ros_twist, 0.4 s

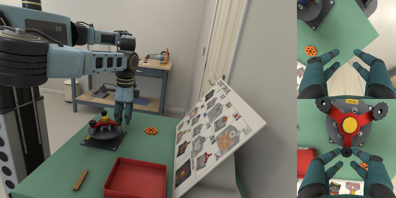R 440 -31 99, 0 0 -100, -19 98 0, 23, tips 19 -20 131, 19 20 131, -19 17 131, -19 -16 131. L 366 177 142, 0 0 -100, -75 66 0, 33, tips 19 24 131, 19 -24 131, -19 -24 131, -19 24 131. Base. Camera 647 -584 403, -20 92 -34, 97 24 9

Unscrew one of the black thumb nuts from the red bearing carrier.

right_twist: {linear: {x: -0.027, y: 0.028, z: -0.001}, angular: {x: 0.00, y: 0.01, z: 2.18}}
right_gripper: {position: 0.004}
right_thumb: {thumb_x: 0.000, thumb_y: 0.041, thumb_z: -0.017}
right_index: {index_x: 0.000, index_y: -0.061, index_z: -0.033}
right_middle: {middle_x: 0.000, middle_y: -0.055, middle_z: -0.030}
right_ring: {ring_x: 0.000, ring_y: 0.054, ring_z: -0.029}
left_twist: {linear: {x: 0.000, y: 0.000, z: 0.000}, angular: {x: 0.00, y: 0.00, z: 0.00}}
left_gripper: {position: 0.033}
left_thumb: {thumb_x: 0.000, thumb_y: 0.000, thumb_z: 0.000}
left_index: {index_x: 0.000, index_y: 0.000, index_z: 0.000}
left_middle: {middle_x: 0.000, middle_y: 0.000, middle_z: 0.000}
left_ring: {ring_x: 0.000, ring_y: 0.000, ring_z: 0.000}
cmd_vel: {linear: {x: 0.000, y: 0.000}, angular: {z: 0.000}}
